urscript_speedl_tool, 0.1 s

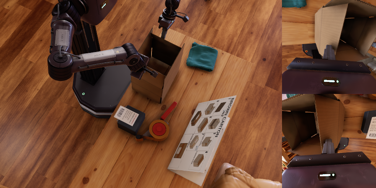R 16 1354 759, 17 93 33, -43 37 -82, 0. L 122 1354 964, -17 93 -33, -43 -37 -82, 0. Base. Camera 1624, 0 91 42, 100 0 0

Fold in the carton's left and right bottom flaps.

speedl(in_tool([0.001, -0.042, 0.047, 0.00, 0.00, 0.00]), a=5) # right
rq_move(255) # right
speedl(in_tool([0.003, 0.043, 0.047, 0.00, 0.00, 0.00]), a=5) # left
rq_move(253) # left
set_base([0.000, 0.000, 0.00])
